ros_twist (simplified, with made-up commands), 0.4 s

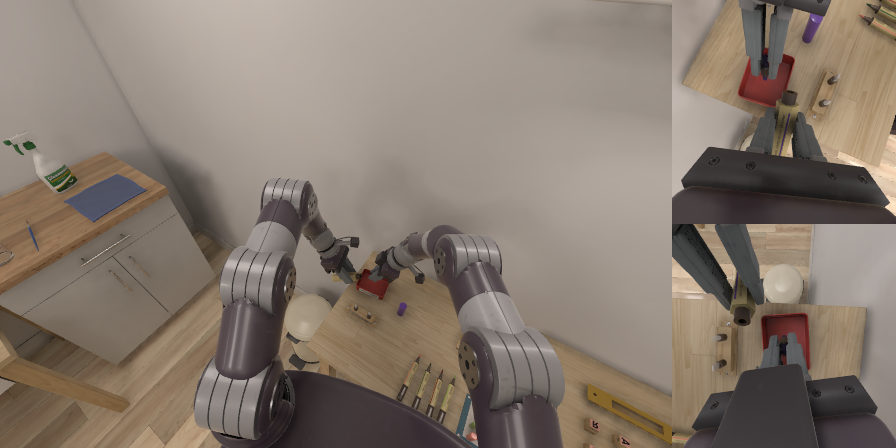R 529 76 71, 2 44 -90, 100 -1 2, 12. L 491 152 82, 0 -52 -85, -100 -1 1, 27. Base. Camera 20 29 845, 64 23 -73, 34 -94 0

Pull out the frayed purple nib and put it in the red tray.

right_twist: {linear: {x: 0.000, y: 0.000, z: 0.000}, angular: {x: 0.00, y: 0.00, z: 0.00}}
right_gripper: {position: 0.000}
left_twist: {linear: {x: -0.002, y: -0.005, z: 0.002}, angular: {x: 0.00, y: 0.00, z: 0.00}}
left_gripper: {position: 0.000}
cmd_vel: {linear: {x: 0.000, y: 0.000}, angular: {z: 0.000}}
